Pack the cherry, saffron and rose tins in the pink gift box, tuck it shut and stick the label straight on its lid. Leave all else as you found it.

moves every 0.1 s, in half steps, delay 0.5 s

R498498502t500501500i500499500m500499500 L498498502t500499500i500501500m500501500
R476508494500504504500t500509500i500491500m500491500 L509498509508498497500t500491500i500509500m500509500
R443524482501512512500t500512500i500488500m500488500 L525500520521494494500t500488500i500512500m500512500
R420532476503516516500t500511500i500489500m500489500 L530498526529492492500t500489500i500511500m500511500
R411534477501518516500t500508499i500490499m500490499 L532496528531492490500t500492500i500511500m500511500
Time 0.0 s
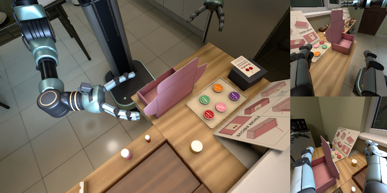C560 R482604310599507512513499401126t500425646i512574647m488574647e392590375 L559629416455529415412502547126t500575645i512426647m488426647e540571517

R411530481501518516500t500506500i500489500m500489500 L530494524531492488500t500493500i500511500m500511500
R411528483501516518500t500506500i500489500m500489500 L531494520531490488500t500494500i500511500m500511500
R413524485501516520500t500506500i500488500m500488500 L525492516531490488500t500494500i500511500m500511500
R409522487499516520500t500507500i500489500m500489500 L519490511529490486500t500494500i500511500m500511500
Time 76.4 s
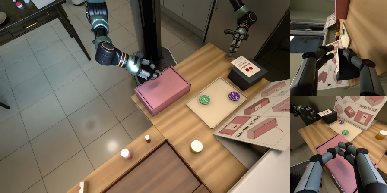C560 R501643359584553493492500400000t500496645i512506646m488504646e430615439 L599664402449511415505599509022t500520645i512481647m488482646e590613505

hold
hold
hold
hold
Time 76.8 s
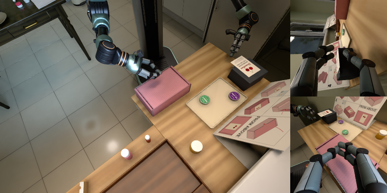C560 R501643359584553492491500400000t500496645i512506646m488504646e432615441 L599664401448511415506599509022t500520645i512481647m488482646e592613504

L507500482
L515502463
L517502459t500496499i500503499m500502499
L514500469t500498500i500502500m500502500
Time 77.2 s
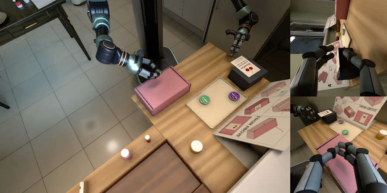C560 R502643359584553492491500400000t500496645i512506646m488504646e432615441 L599664401448510415505599509022t500520645i512481647m488482646e592613504

L514498475t500497499i500502499
L512496479t500500501i500501501
L507498488
hold
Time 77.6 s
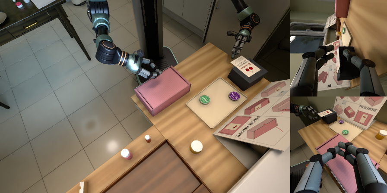C560 R501643360584553492491500400000t500496645i512506646m488504646e432615441 L601665397448510415505599508022t500520645i512481647m488482646e592613499

hold
Lt500495499i500505499m500503500
Lt500494499i500506499m500504500
Lt500494500i500506500
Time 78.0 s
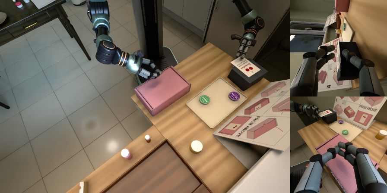C560 R501643359584553492491500400000t500496645i512506646m488504646e432615441 L604665391448510415505600508017t500517645i512483646m488483646e594611489

Lt500495500i500505500m500504500
Lt500496500i500505500m500504500
Lt500495500i500506500m500504500
Lt500495500i500505500m500504500
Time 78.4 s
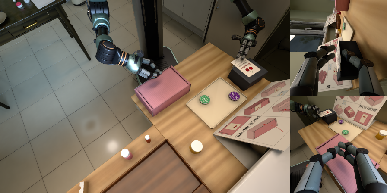C560 R501643359584553492491500400000t500496645i512506646m488504646e432615441 L605665390448510415506599509014t500516646i512485647m488485646e594611488

Li500501500m500504500
Lt500499499m500504500
L498496500t500498499i500504499m500500499
Lt500494498i500507498m500502499
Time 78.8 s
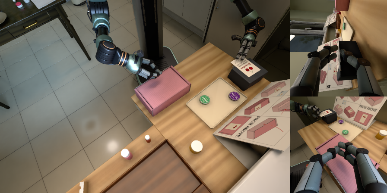C560 R501643359584553492491500400000t500496645i512506646m488504646e432615441 L605665390448510415506599509002t500510645i512491647m488489646e594611488

Lt500494498
L498494502i500505498
L496484506m500503499
L491470513
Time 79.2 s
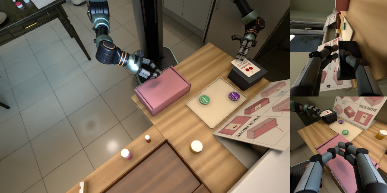C560 R501643359584553492491500400000t500496645i512506646m488504646e432615441 L605665390448510415505599509000t500508646i512492647m488493647e594611488

L482456531
L475446544
L468440554500500500500
L466438558
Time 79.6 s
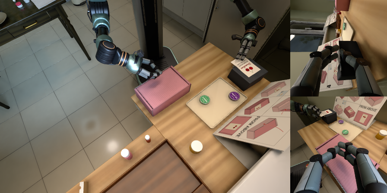C560 R501643359584553493491500400000t500496645i512506646m488504646e432615441 L605664390448510415505599509000t500508646i512493648m488492646e594611489

L466438558
L468444550
L478462532
L489482515
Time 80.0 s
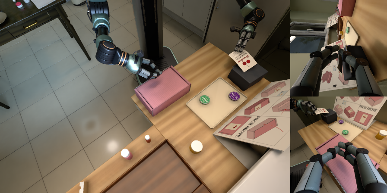C560 R501643360584553493491500400000t500496645i512506646m488504646e432615441 L601655397448511415506599509000t500507646i512494647m488492646e594612505

hold
hold
Li500503498m500504498
hold
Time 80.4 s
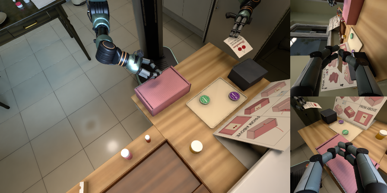C560 R501643360584553493491500400000t500496645i512506646m488504646e432615441 L594643409448511415506599510000t500507646i512494647m488492646e598606525

hold
B500495503
B499486510
B498476517
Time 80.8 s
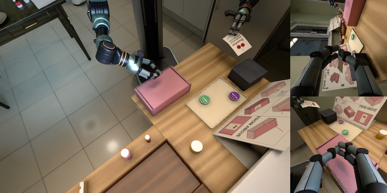C560 R501643359584553493491500400000t500496645i512506646m488504646e432615441 L593642409448511415506599509000t500507646i512494647m488492646e598604528

B497468523
B497459528
B497451534
B497445539
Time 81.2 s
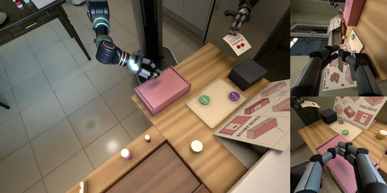C560 R502643359584553493492500400000t500496645i512506646m488504646e431615440 L593642410448510415505599509000t500507646i512493647m488492646e598604528

B497440542
B497436545
B497433548
B497432549
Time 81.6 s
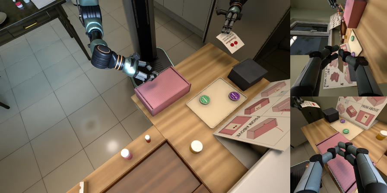C560 R497643357585553499499500400000t500496645i512506646m488504646e422615433 L584642414455511411505599509000t500507646i512493647m488492646e583604532

B496432548
B496434547
B497438544
B497440543
